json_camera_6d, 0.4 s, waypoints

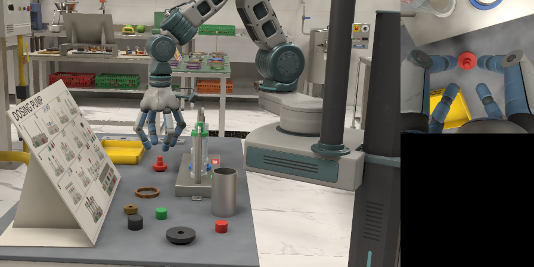R -112 25 1487, -2 97 24, -88 9 -46, 51, tips 0 -35 157, 35 0 157, 0 35 157, -35 0 157. Base. Camera 463, 3 -97 -24
{"arm": {"position": [-0.112, 0.025, 1.487], "rotation": [0.470, 0.220, -0.855, -0.883, 0.091, -0.461], "gripper": 0.051, "thumb": [0.000, -0.035, 0.157], "index": [0.035, 0.000, 0.157], "middle": [0.000, 0.035, 0.157], "ring": [-0.035, 0.000, 0.157]}, "base": [0.000, 0.000, 0.000]}

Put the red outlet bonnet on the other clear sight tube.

{"arm": {"position": [-0.114, 0.087, 1.502], "rotation": [0.462, 0.223, -0.858, -0.886, 0.088, -0.454], "gripper": 0.050, "thumb": [0.000, -0.035, 0.157], "index": [0.035, 0.000, 0.158], "middle": [0.000, 0.035, 0.158], "ring": [-0.035, 0.000, 0.157]}, "base": [0.000, 0.000, 0.000]}
